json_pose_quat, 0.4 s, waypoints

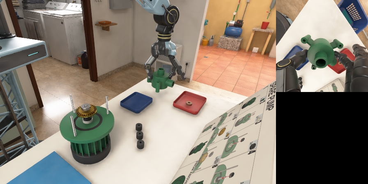R 743 367 107, 3 1 -100, 89 45 3, 76, tips 0 -55 176, 30 103 172, 0 45 178, -30 106 171. Base. Camera 896 -411 467, -29 81 -51, 94 35 3
{"arm": {"position": [0.743, 0.367, 0.107], "rotation": [0.008, 0.525, 0.851, 0.011], "gripper": 0.076, "thumb": [0.000, -0.055, 0.176], "index": [0.030, 0.103, 0.172], "middle": [0.000, 0.045, 0.178], "ring": [-0.030, 0.106, 0.171]}, "base": [0.000, 0.000, 0.000]}

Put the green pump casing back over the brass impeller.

{"arm": {"position": [0.725, 0.300, 0.182], "rotation": [0.007, 0.524, 0.851, 0.010], "gripper": 0.061, "thumb": [0.000, -0.025, 0.171], "index": [0.030, 0.094, 0.177], "middle": [0.000, 0.001, 0.164], "ring": [-0.030, 0.100, 0.175]}}
